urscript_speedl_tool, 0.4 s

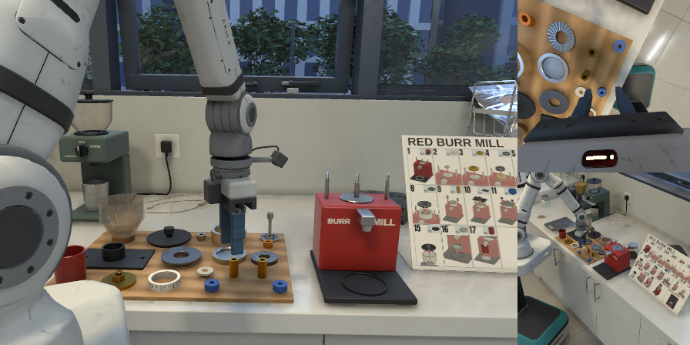R -43 259 623, 1 100 0, 41 0 -91, 43. Base. Camera 1158, 0 21 98, 100 -2 0

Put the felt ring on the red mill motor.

speedl(in_tool([-0.081, -0.145, 0.060, 0.00, -0.01, -0.02]), a=5)
rq_move(155)
set_base([0.000, 0.000, 0.000])
